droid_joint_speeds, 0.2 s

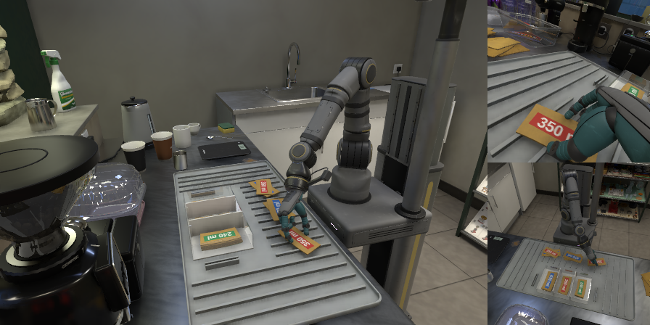R joints -58 -2 -32 138 83 18 -59, 363 250 25, -17 46 -87, 94 34 0, 25, tips 13 13 105, 13 65 105, 5 37 56. Torso joints 457. Base. Camera 632 835 509, -20 -89 -40, -97 24 -3

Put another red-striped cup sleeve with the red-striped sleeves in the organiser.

[0.01, -0.09, 0.03, -0.02, -0.30, -0.03, 0.30, 0.87, 0.000, 0.000, 0.000, 0.000, 0.000, 0.000, 0.000, 0.000, -0.007, 0.000, 0.000, 0.000, 0.00]
